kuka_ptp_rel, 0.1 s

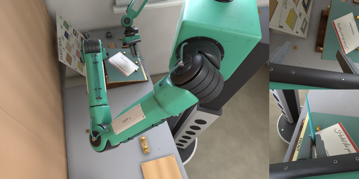R joints 67 57 -114 107 118 -49 -121, 347 -203 143, -43 56 -71, 62 75 22, 9. L joints 38 23 -55 112 45 -86 5, 515 2 257, 21 -37 -91, -87 -50 1, 110. Torso joints 855. Base. Camera 178 578 1019, 10 -52 -85, -97 -26 4

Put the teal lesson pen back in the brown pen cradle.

R: PTP_REL {A1 -0.04, A2 1.10, A3 0.87, A4 -1.20, A5 0.89, A6 -1.91, A7 -1.82}
R: GRIP(0.0)
